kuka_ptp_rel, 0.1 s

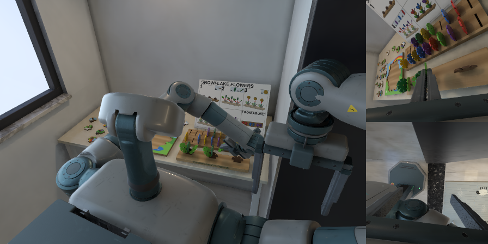R joints 6 123 59 139 -20 96 -110, 185 -277 421, 0 0 -100, 0 -100 0, 128. L joints 103 -9 -124 84 -104 97 87, 672 18 104, 49 61 -62, 11 -75 -65, 3. Torso joints 608. Base. Camera -216 -247 845, 74 40 -54, 44 -89 -5

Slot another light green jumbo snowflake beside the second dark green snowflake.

R: PTP_REL {A1 -0.03, A2 0.16, A3 0.04, A4 0.00, A5 0.05, A6 -0.11, A7 0.01}
L: PTP_REL {A1 -0.15, A2 0.32, A3 -0.13, A4 0.48, A5 -0.22, A6 -0.11, A7 0.35}
L: GRIP(0.4)
